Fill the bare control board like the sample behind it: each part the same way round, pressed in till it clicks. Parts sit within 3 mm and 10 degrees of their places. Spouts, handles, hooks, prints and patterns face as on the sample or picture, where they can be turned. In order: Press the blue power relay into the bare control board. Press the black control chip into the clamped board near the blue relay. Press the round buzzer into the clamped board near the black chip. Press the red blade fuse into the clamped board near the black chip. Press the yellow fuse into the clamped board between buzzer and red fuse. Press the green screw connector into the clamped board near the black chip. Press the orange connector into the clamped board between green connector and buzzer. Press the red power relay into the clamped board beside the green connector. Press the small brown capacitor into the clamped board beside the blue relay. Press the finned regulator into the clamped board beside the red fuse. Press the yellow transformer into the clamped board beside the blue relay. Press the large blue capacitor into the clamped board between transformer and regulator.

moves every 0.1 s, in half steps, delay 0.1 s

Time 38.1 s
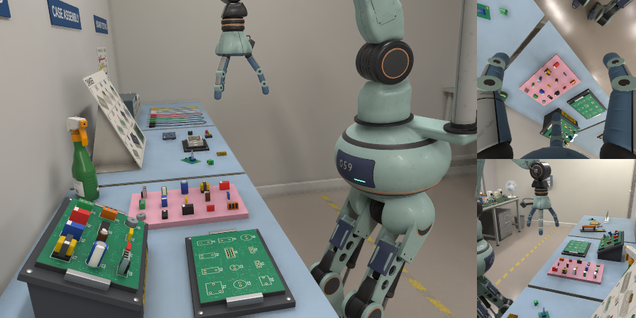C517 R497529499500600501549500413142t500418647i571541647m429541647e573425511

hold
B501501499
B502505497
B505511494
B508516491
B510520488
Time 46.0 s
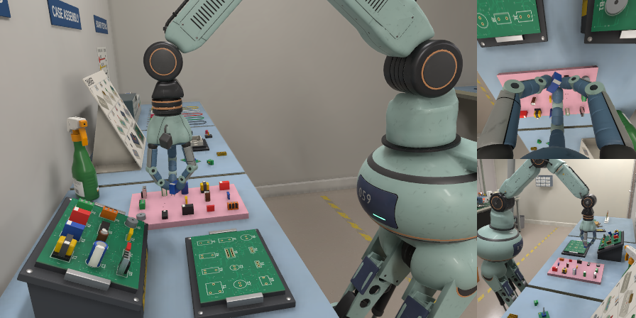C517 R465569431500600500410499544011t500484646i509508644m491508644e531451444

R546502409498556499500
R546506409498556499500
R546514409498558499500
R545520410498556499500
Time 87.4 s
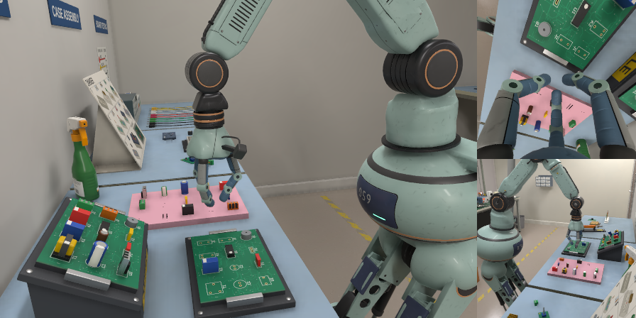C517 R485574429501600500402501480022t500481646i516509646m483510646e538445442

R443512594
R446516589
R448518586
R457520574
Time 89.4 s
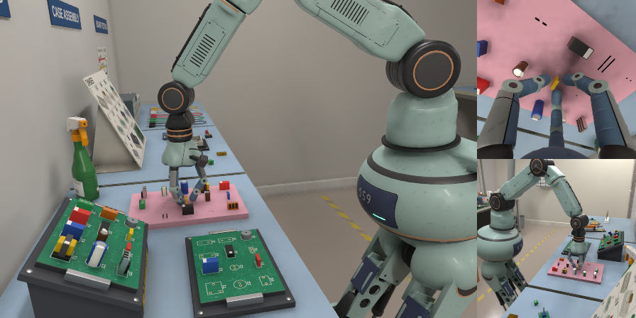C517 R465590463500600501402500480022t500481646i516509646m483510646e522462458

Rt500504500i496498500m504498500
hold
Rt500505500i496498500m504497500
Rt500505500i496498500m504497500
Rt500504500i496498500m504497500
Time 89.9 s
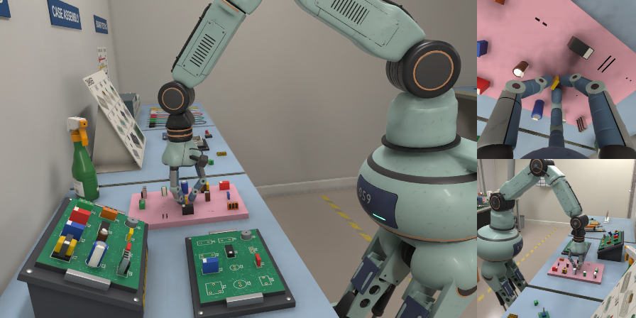C517 R465590464500600501402500480014t500485646i513508646m487508647e522462458

Rt500505500i496497500m505498500
Rt500505498i495496497m506497497
Rt500514492i484490488m517490488
Rt500522485i474484478m525484478
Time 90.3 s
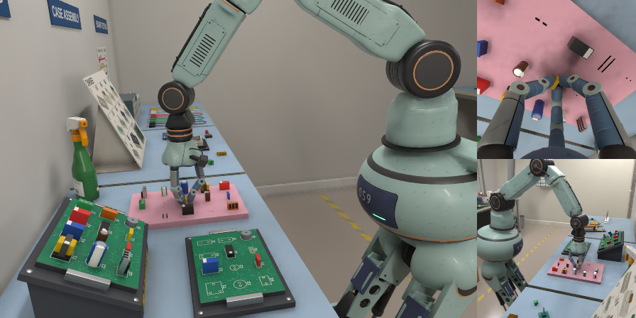C517 R465590464500600501402500480008t500488647i510507647m490507647e522462458

Rt500523484i474484477m526484477
R498496499t500523485i476484480m524484480
R499486497t500522486i476484480m524484480
R503470495
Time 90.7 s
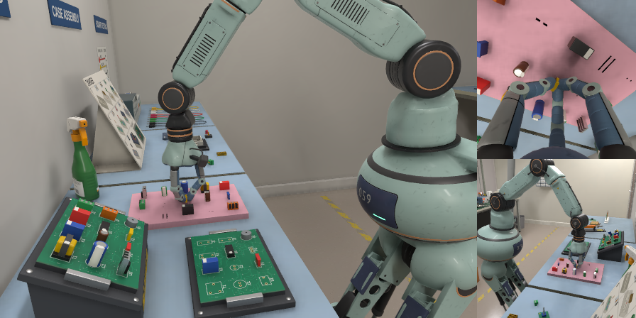C517 R465590463500600501402501480001t500491645i506506644m495506644e522462458

R510454487
R519444472m524484479
R532440454
R544446436
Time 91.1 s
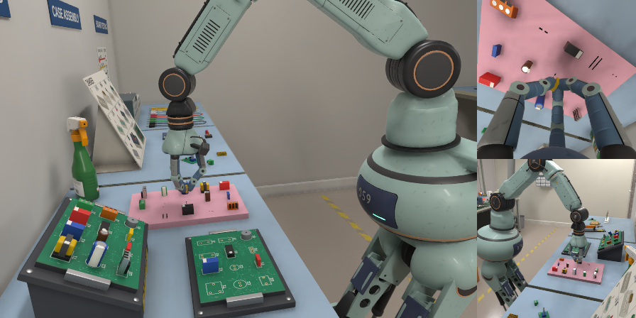C517 R467581460500600501402500480001t500491645i506506644m495506644e527455456

R551458423
R555470416499500497500
R559482414
R560492412
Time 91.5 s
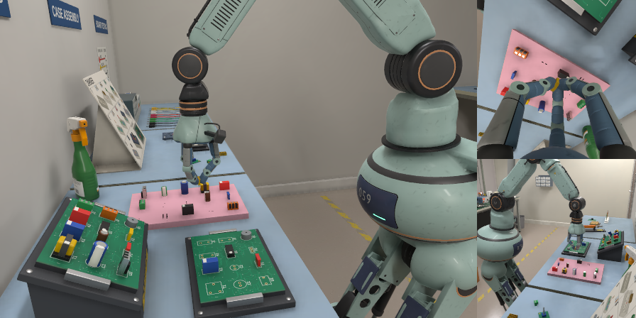C517 R477571444500600501402500480001t500491645i506506644m495506644e537445449

R557498413
R557506413
R557514413
R558526416499500497500
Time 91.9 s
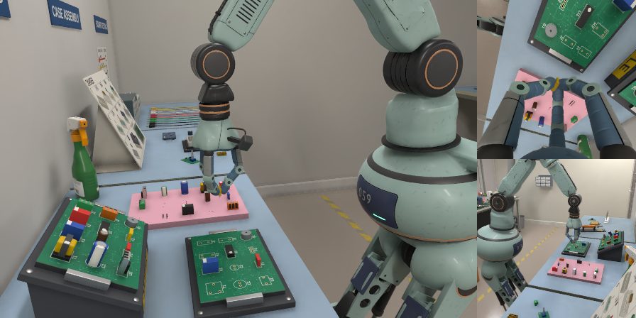C517 R490571425500600501402501480000t500491645i505506644m495506644e543441440

R554536423
R543540435
R533544452
R520542470
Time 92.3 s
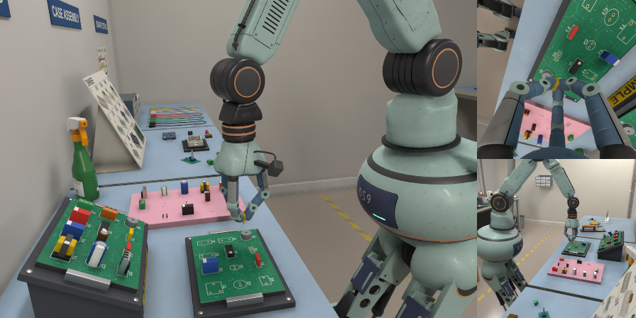C517 R501578408501600501402502480000t500491645i505506644m495506644e544443431

R509534484
R503520495
R500508500
R500502500
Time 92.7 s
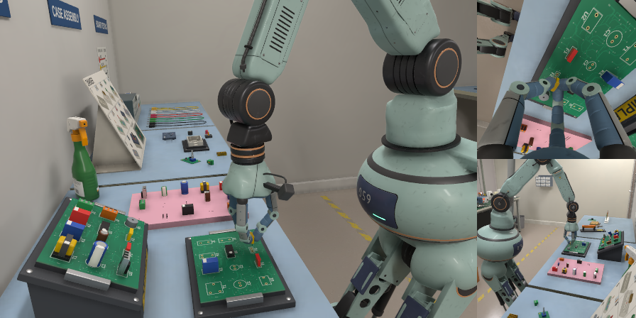C517 R504585404502600501402502480000t500491645i505506644m495506644e541447427

hold
hold
R499502502499500497500
R499504502499500495500
R500508500
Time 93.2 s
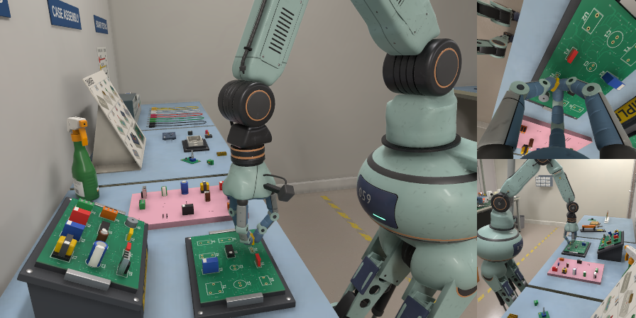C517 R504586404502600500402502480000t500491645i505506644m495506644e541448427

R500510500
R500510500
R500510500
R500512500
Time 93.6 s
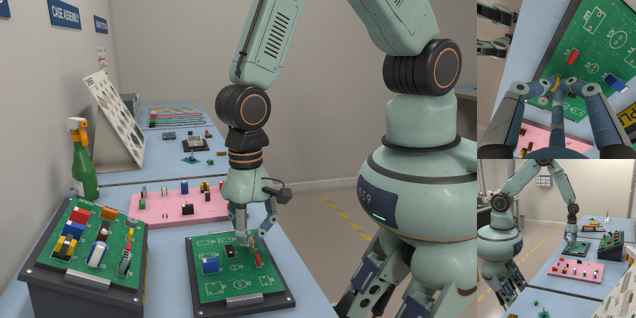C517 R504587404504600500402504480000t500491645i505506644m495506644e539449426

R502514501
R502516501
R500522500
R500524500t500521487
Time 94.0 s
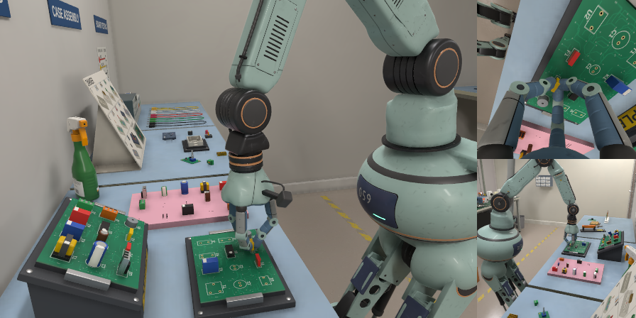C517 R504589404504600500402504480000t500491645i505506644m495506644e539450426

R502526501
hold
R500524500
hold
hold
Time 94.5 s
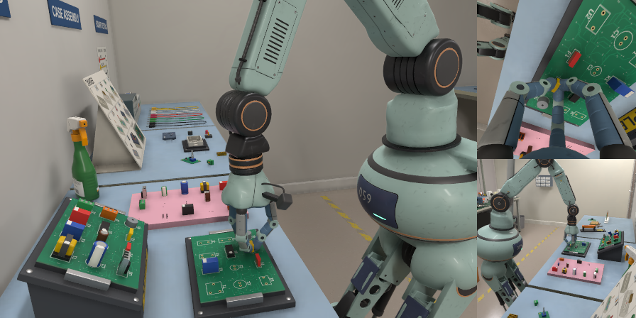C517 R504590404504600500402504480000t500492644i505506644m495506644e538451426

R500512500t500511494i487491491m513491491
R500502500t500499500i499500500m501500500
R500500500t500498500i502501500m498501500
R502500501t500497500i503502500m497502500
R502498501t500490500i510505500m490505500
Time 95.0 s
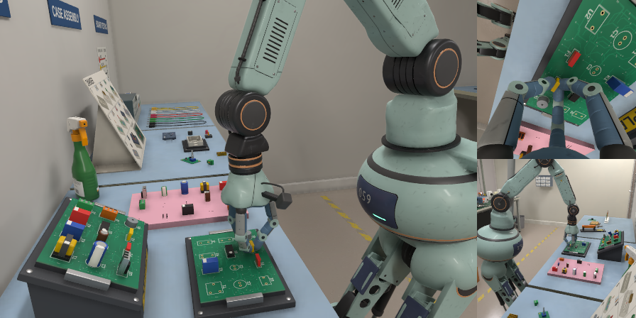C517 R504589404504600500402504480004t500489645i506507644m494507645e538451426

R500494500t500486501i512504502m488504502
R500488500t500489501i511503502m489503502
R496480502t500495501i507502502m493502502
R487468511t500499501m496501501
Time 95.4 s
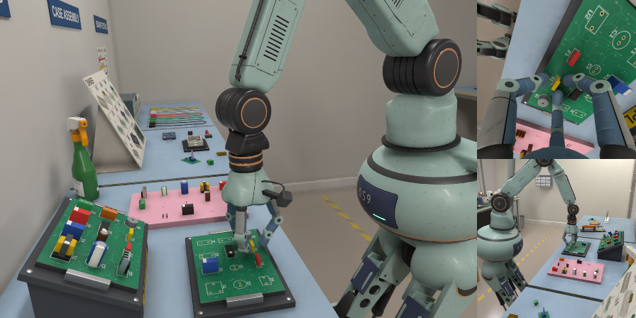C517 R504588404504600500402504480027t500477646i517511646m483511646e539450426

R475460520
R457460535i501500500
R440462548i501500500
R430470557m499500500
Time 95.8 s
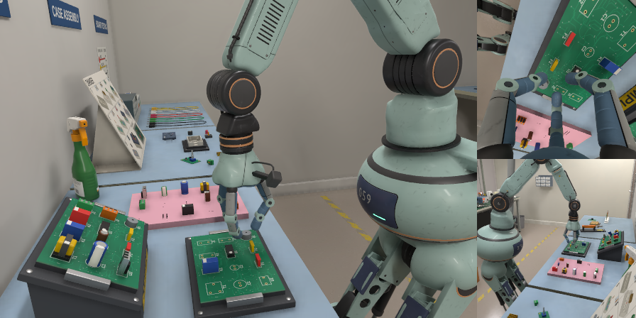C517 R499580408504600500402504480032t500476647i520512646m480512646e541446431

R426480559502500501500
R423488562501500503500
R422492563501500503500
R421496565
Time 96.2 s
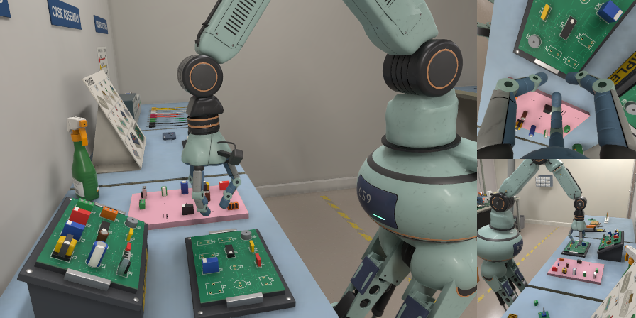C517 R483575421503600500402503480033t500476647i521512646m479512646e536447438

R422500563
R420504562501500503500
R420506562
R423510562501500503500
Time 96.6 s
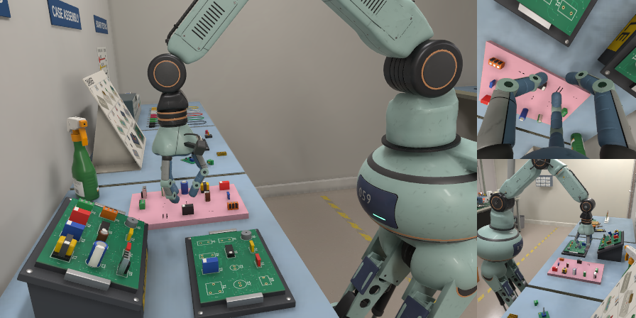C517 R466575435503600500402503480033t500476647i521512646m479512646e528454445

R424512560
R424514560502500504500
R430518557
R441520549501500503500
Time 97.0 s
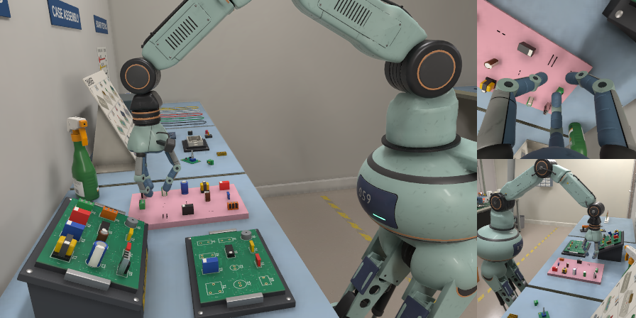C517 R449577449502600500402502480033t500476647i521512646m479512646e520466451

R453520537
R468520523
R483518513
R494510506
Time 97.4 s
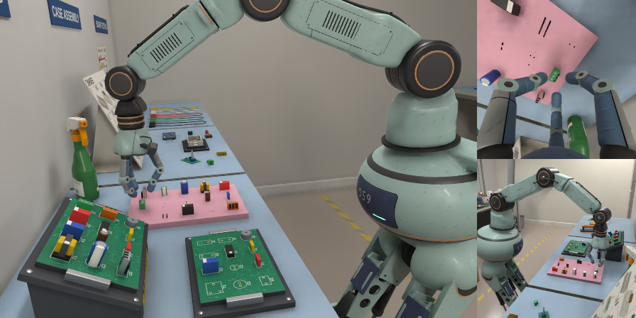C517 R438582457501600501402501480033t500476647i521512646m479512646e514477456

R499502502
hold
hold
R500512500
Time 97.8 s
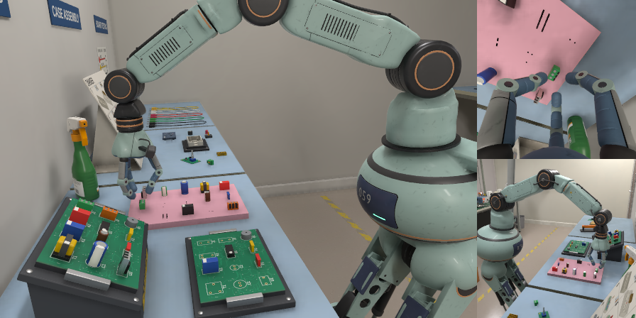C517 R437583458501600501402501480033t500476647i521512646m479512646e513478456

R500522500499500502500
R500528500
R500528500
R500524500
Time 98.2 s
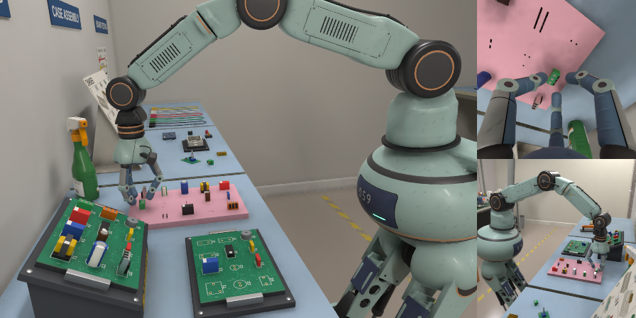C517 R437587458500600500402500480033t500476647i521512646m479512646e512480456

R500518500
hold
R500502500
hold
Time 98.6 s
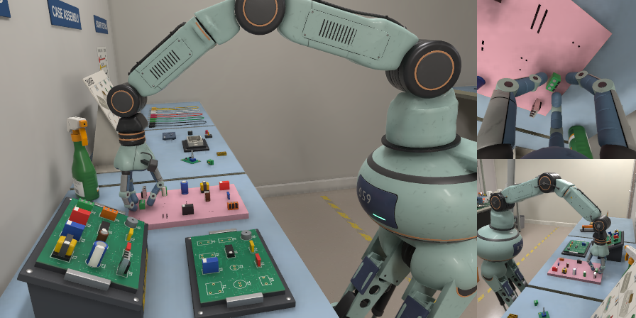C517 R437591458500600500402500480033t500476647i521512646m479512646e512482456

hold
Rt500505500i496497500m504498500
hold
Rt500505500m504498500
Rt500505500i496498500m504497500
Rt500505500i496498500m504497500
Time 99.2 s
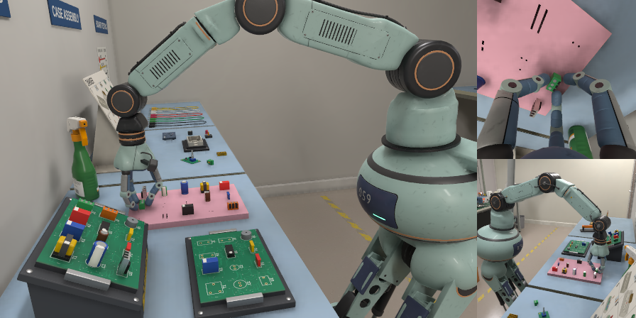C517 R437591458500600500402500480024t500480647i518510647m482511647e512482456

Rt500500499i496498500m504497500
Rt500501500i499500500m501500500
Rt500510495i490494494m510494494
Rt500519491i480488487m520489487
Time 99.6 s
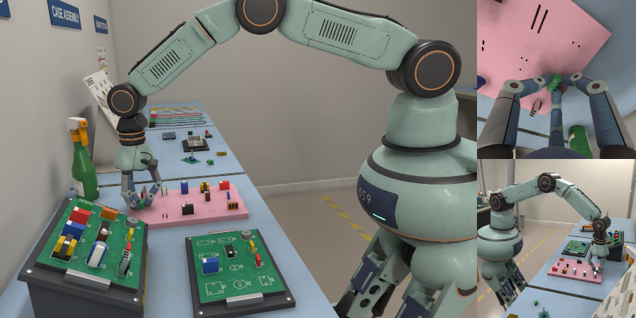C517 R437590458500600500402500480020t500481647i515509647m485509647e512482456

Rt500524487i474484481m526484481
R500494500i477485483m523485483
R498486499t500523487i480486485m520486485
R502472497500506500500t500522488m519485486
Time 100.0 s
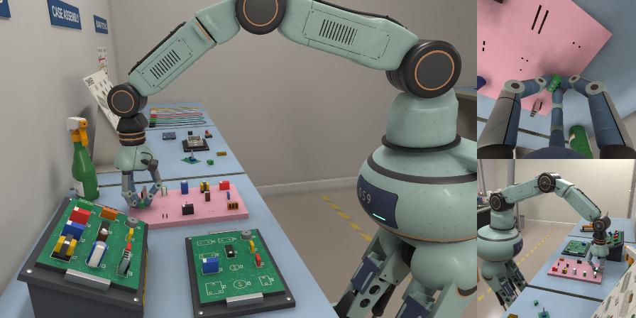C517 R438590458500600500402500480011t500484646i510507644m490507644e512482456

R508460491500514500500t500522487i481485485m518485486
R518448481500526500500
R532442468500536500500
R547444455500548500500i482484486m518484486
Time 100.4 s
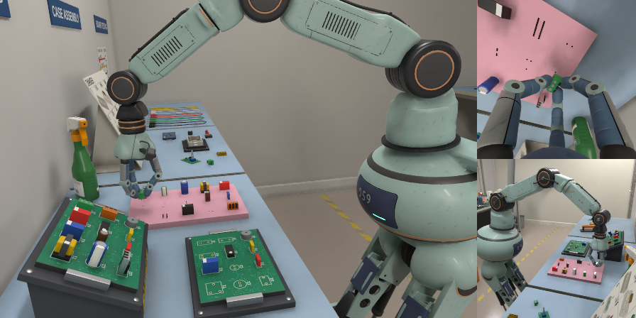C517 R439582456500600500400500491011t500484646i510508644m490508644e515475455

R556452443499558497500
R563466435499562497500
R565480431498562499500i482483486m517483486
R567490432498564499500
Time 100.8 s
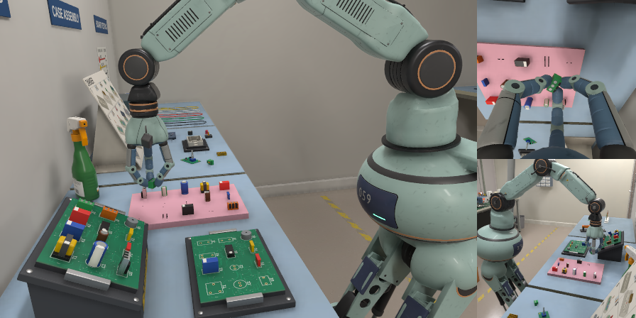C517 R451572444500600501405500532011t500484646i510508644m490508644e523460449

R568498431498566499500
R567506432499564497500
R568514431499564497500
R563524435498562499500i483483486m516483487
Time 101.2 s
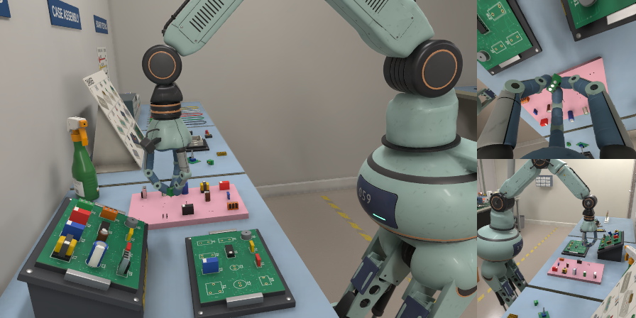C517 R466571429500600500431500573011t500484646i510507644m490507644e531452442

R561536438498558499500
R549542452498548499500
R534544464498538499500t500523487i484482486
R520540477498528499500
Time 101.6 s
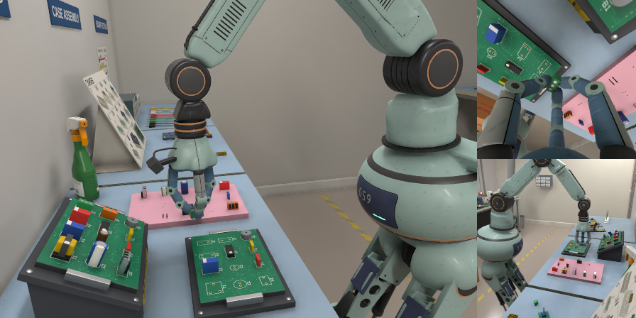C517 R478578416500600500466500594011t500484646i510507644m490507644e534451435

R509532489498516499500
R504520498i485482486m515482487
R502508501500502500500
hold
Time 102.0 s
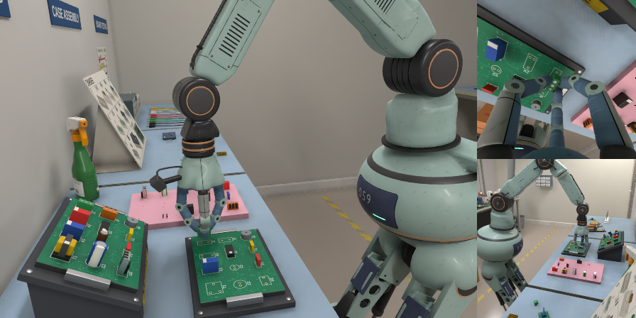C517 R481585413500600499480501598011t500484646i510507644m490507644e532454433

Rt500522488i478486484m522487484
hold
R500502500
R498504499i482485485m516486487
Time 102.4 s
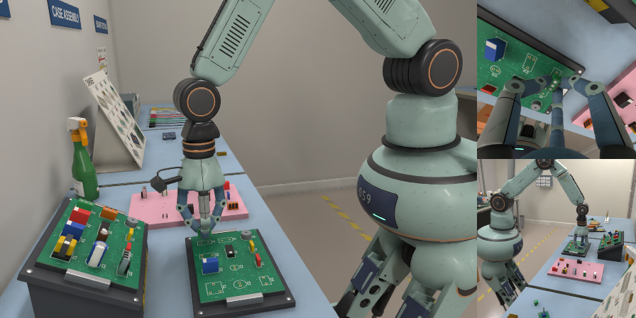C517 R481585413500600499480501598009t500484646i508508644m494508643e532454433

R498506499
R500508500t500522487m514485488
R500510500
R500510500
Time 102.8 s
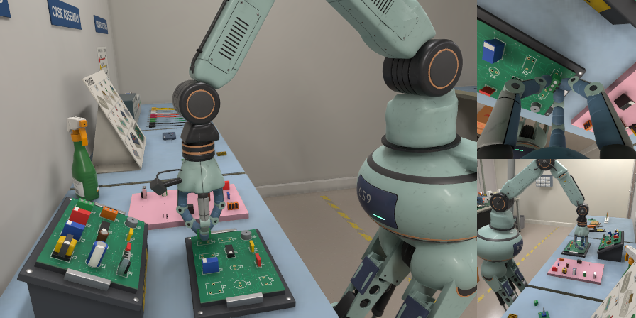C517 R481586413500600499480501598008t500484646i507508644m495508643e531455432

R500510500i483484485m513484488
R499512502
R499516502
R500520500
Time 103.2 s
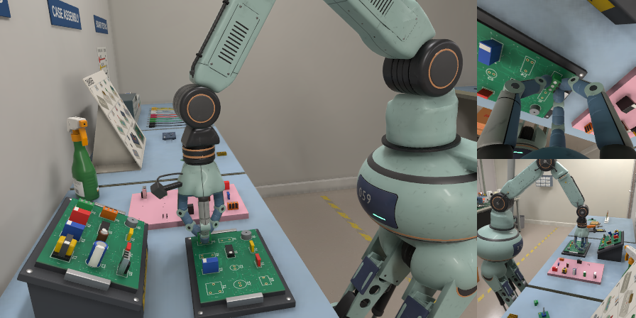C517 R481588413500600499480501598008t500484646i507508643m494508643e531456432

R500522500t500522488i484483486m512483489
R502526501i482486485m516486486
R502526501
R500522500503500499500
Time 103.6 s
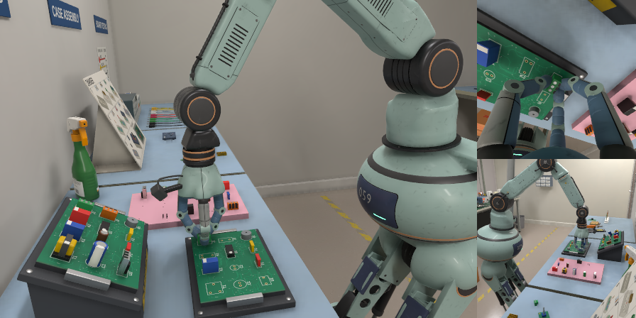C517 R481589413500600498480501598008t500484646i507508643m495508642e530457432

hold
hold
R501510503t500516492i486489490m512489491
R501502503t500505498i495496497m504496497
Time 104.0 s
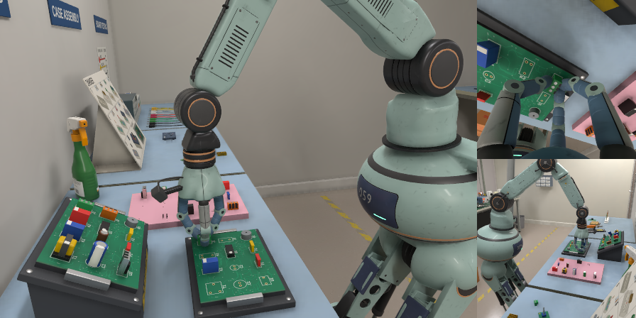C517 R481590412500600499480501598008t500485645i507508643m495508642e530457432

R501500503t500499500i501501500m499501500
R499500502t500497500i502502500m497502500
R500498500t500496499i504502500m496502500
R500496500t500494500i509503502m489503503
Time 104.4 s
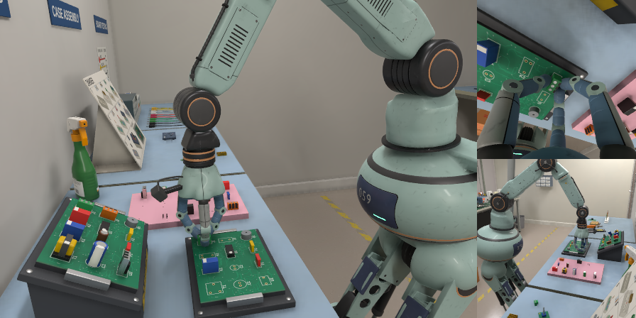C517 R481589413500600499480501598012t500482646i509509644m493509642e530457432

R500486500t500493500i510502502m489502503
R502476504t500497501i508502502m490502503
R505464512m494501502
R507452527i503501501
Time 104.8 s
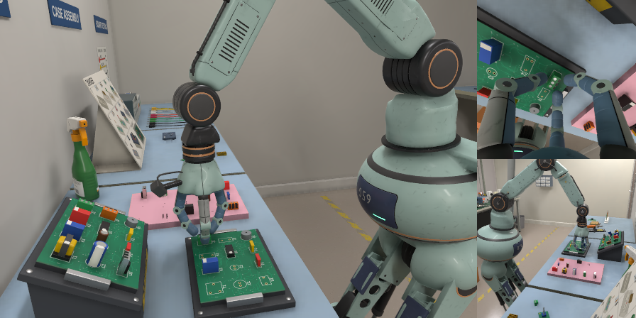C517 R481586413500600500480500598029t500475646i518512645m483512645e532455432

R516450553i502500501
R523458576
R529474593
R531490601m499500500
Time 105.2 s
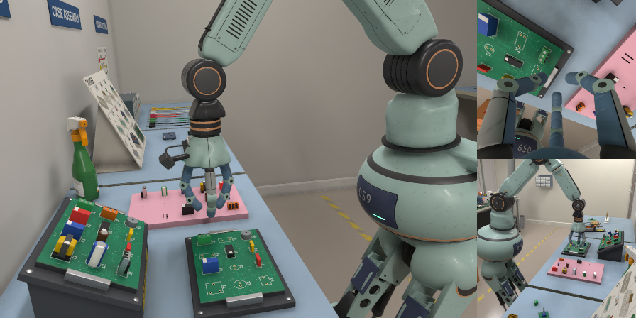C517 R485576424500600499480501598032t500476646i521512646m480512646e538446439

R530506600
R527518597503500499500
R524526579
R519528559
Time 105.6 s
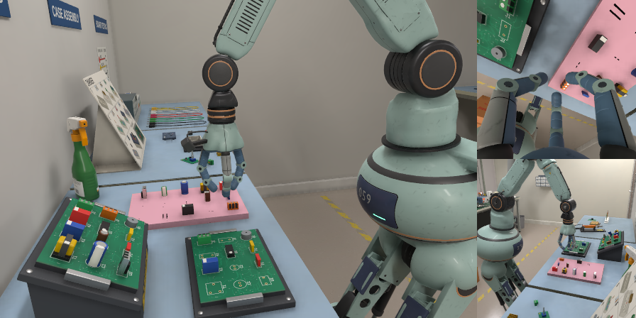C517 R491577445500600499480501598033t500476646i521512647m479512646e540442449

R511526537
R507522520
R502514508
hold
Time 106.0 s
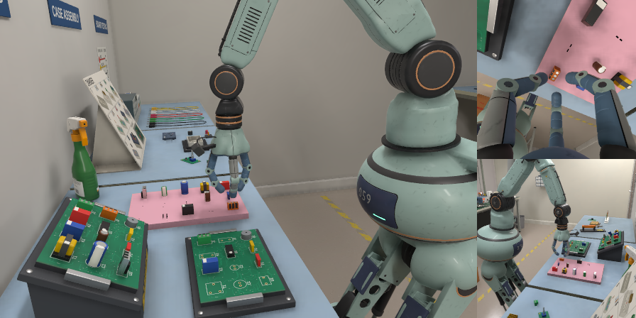C517 R494582455500600500480500598033t500476646i521512647m479512646e538444453

hold
hold
hold
R502510501
R502522501
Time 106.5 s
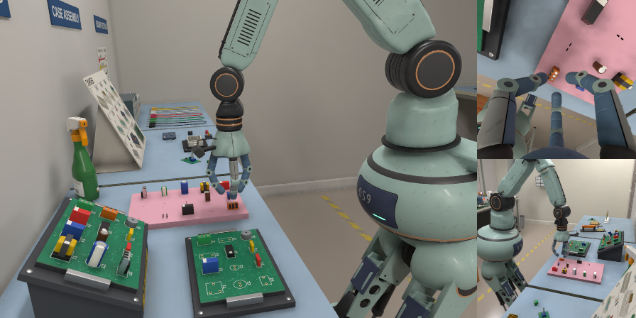C517 R494583455500600500480500598033t500476646i521512647m479512646e537444453

R502528501
R500528500
R500524500
R500518500
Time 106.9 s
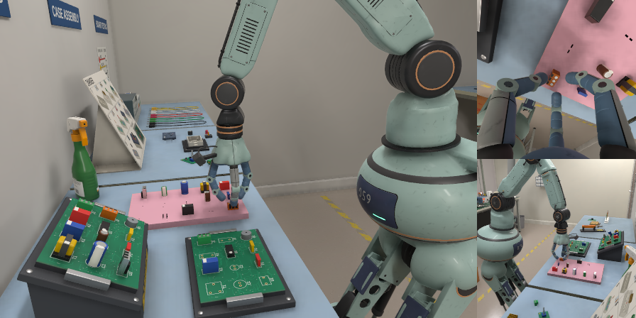C517 R495588455500600500480500598033t500476646i521512647m479512646e534447453

hold
hold
hold
Rt500504500i496498500m504498500
hold
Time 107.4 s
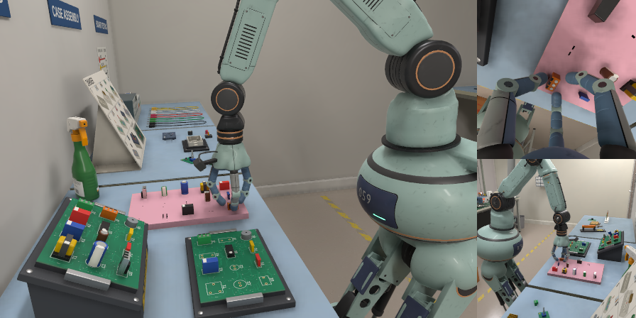C517 R495590455500600500480500598033t500476646i521512647m479512646e532449453

Rt500504500i496497500
Rt500504500i496497500m504498500
Rt500504500i496497500m504498500
Rt500499500i496498500m504498500
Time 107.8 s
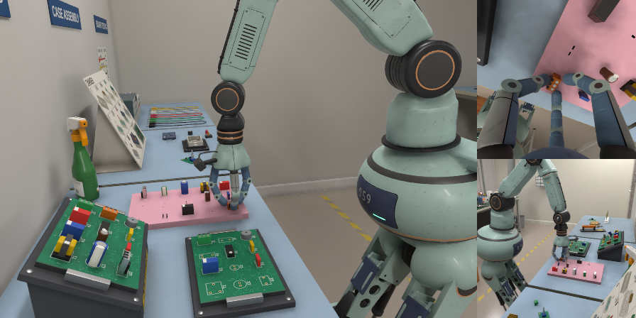C517 R495590455500600500480500598023t500481646i517510647m483510646e532449453

Ri495498500m504497500
Ri500500499m504497500
Rm504497500
Rm504497500
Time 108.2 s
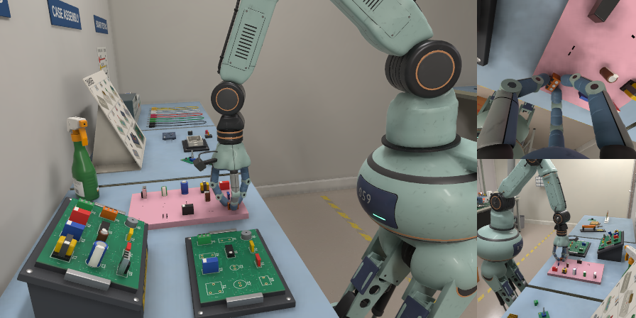C517 R495590455500600500480500598018t500479647i514508647m487507647e532449453

Rm505497500
Rt500504498i496498498m505497497
Rt500513494i485492492m514492490
Rt500521490i477487485m522486482
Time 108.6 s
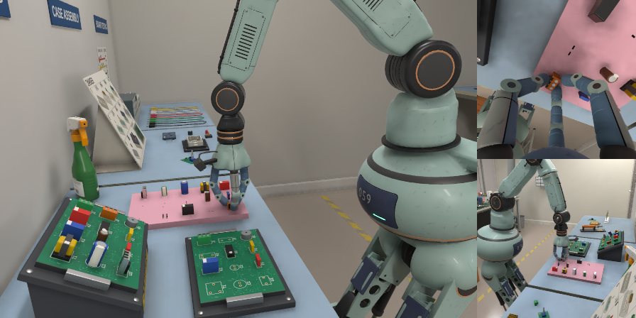C517 R495590455500600500480500598016t500479646i514508646m491506647e532449453

R500498500t500522488i478487484m522484481
R500494500t500521489i482488487m520484483
R500486500500494500500i483488488
R499480497500484500500i484488488
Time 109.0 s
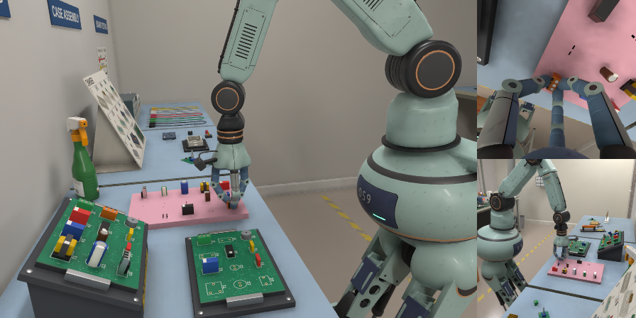C517 R495590455500600500480500598008t500482645i507506643m494506644e533448453

R499472495500472500500i484487488m519483483
R501464491500458500500
R501460487500446500500
R500460484503436499500
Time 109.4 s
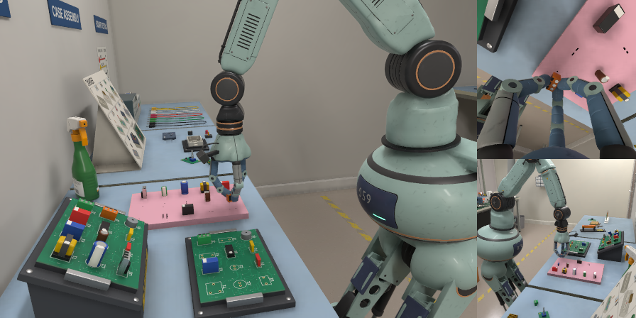C517 R495584454500600500461500592007t500482645i507506643m494506644e537445453

R499464478503430499500m518482483
R499466469500428500500
R498470467498428499500
R499474462501426498500i485486488m518481484
